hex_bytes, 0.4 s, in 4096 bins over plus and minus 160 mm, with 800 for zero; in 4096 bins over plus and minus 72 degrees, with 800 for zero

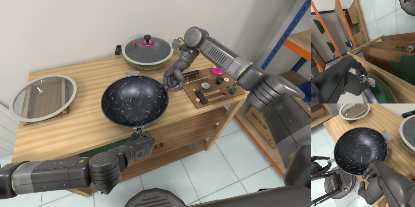R 76 478 427, 8 73 -68, -72 51 47, 1, tips 18 35 106, 18 59 108, 7 43 74, -10 40 65, -21 39 59. L -61 543 263, -15 47 87, -94 -34 2, 18, tips 16 -28 124, 24 -59 125, 7 -63 125, -10 -43 56, -22 -42 51. Base. Head -10 52. Camera 631, 0 79 61, 100 0 0

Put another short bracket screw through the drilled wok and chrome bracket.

3AF63A70A6906E06B9FD68008008008008008008008008008008008008008008007FE7FC7FF800800800F777EF8067FD8057F1800800800800800800800800800800800800800800800
